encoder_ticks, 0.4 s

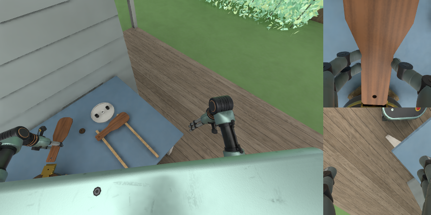R joints -9 10 119 10 -109 -85, 358 -270 247, 0 0 -100, 0 100 0, 126, tips 0 -75 146, 12 74 147, -12 74 147. L joints -4 49 64 55 -66 64, 365 602 149, 7 -1 -100, -8 -100 0, 43, tips 0 30 145, 12 -30 146, -12 -30 146. Torso joints 932. Base. Camera 119 -5 917, 50 -5 -87, -10 -99 0
1945,2159,3399,2165,804,1080,126,0,-75,146,12,74,147,-12,74,147,2001,2607,2781,2679,1295,2779,43,0,30,145,12,-30,146,-12,-30,146,932,0,0,2048

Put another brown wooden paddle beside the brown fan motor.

1945,2159,3399,2165,804,1081,126,0,-75,146,12,74,147,-12,74,147,1992,2600,2782,2663,1301,2785,28,0,5,136,12,-9,140,-12,-8,139,932,0,0,2048
